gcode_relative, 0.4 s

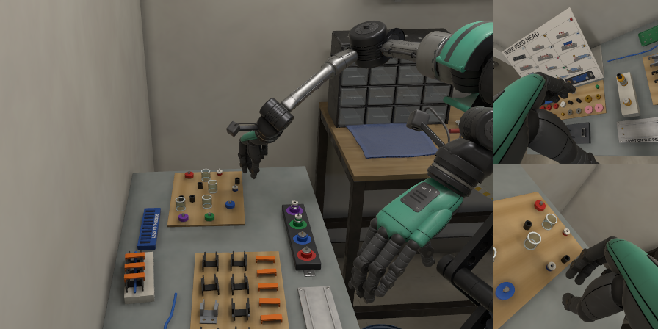R 411 -543 83, 1 -1 -100, -4 -100 1, 19, tips 15 30 124, 23 64 126, 6 64 125, -10 40 66, -22 40 59. L 564 192 321, 0 0 -100, -100 0 0, 96, tips 15 12 123, 21 -106 124, 4 -106 125, -13 -107 122, -28 -104 102. Base. Camera 1029 693 827, -39 -79 -47, -90 44 0

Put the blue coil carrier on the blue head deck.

T1 G91 G1 X16.8 Y-36.5 Z-23.0 A0.5 B0.9 C11.9 S19.2
T1 M100 (little) 0.1 -1.1 0.1
